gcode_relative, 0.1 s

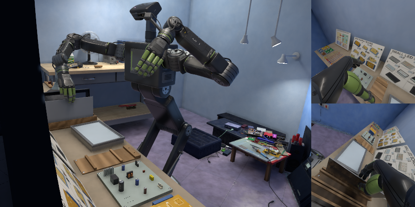R 447 -172 152, 0 -2 -100, 24 97 -3, 13, tips 15 33 124, 24 61 125, 6 61 125, -10 40 66, -22 39 59. L 438 328 388, 36 -42 -84, -76 -65 1, 96, tips 15 12 123, 21 -106 124, 4 -106 125, -13 -107 122, -28 -104 102. Base. Camera 1064 946 513, -73 -62 -29, -66 75 5

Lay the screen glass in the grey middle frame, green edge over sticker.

T1 G91 G1 X0.0 Y0.0 Z0.0 A0.0 B0.0 C0.0 S7.3
T1 M100 (thumb) 0.1 4.9 -0.4
T1 M100 (index) -0.1 -4.2 -0.1
T1 M100 (middle) 0.0 -5.2 -0.1
